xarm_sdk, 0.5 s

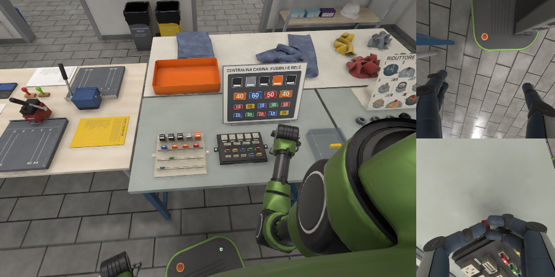R 432 -502 834, 0 0 -100, -70 72 0, 0, tips 0 -9 130, 12 11 132, -12 6 130. L 129 253 720, 4 2 -100, -99 11 -4, 126, tips 0 75 145, 12 -74 147, -12 -74 147. Base. Head -21 56. Camera 97 -26 1655, 52 -20 -83, -35 -94 0
right.set_servo_cartesian([431.9, -501.8, 834.1, 179.9, 0.1, -135.8])
right.set_gripper_position(2)
right.move_thumb(0.0, -8.8, 130.0)
right.move_index(11.5, 11.0, 131.9)
right.move_middle(-11.5, 6.0, 129.6)
left.set_servo_cartesian([129.1, 253.1, 720.3, -178.0, 1.6, -96.5])
left.set_gripper_position(850)
left.move_thumb(0.0, 75.2, 145.4)
left.move_index(11.5, -74.1, 146.5)
left.move_middle(-11.5, -74.1, 146.5)
base.move(0.0, 0.0, 0.0)
head.move(-20.7, 56.2)

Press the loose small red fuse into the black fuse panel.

right.set_servo_cartesian([433.1, -502.1, 855.5, 179.8, 0.1, -135.8])
right.set_gripper_position(0)
right.move_thumb(0.0, -4.8, 128.1)
right.move_index(11.5, 5.4, 128.7)
right.move_middle(-11.5, 6.4, 129.9)
left.set_servo_cartesian([129.1, 253.2, 720.3, -178.0, 1.6, -96.5])
head.move(-20.7, 56.3)
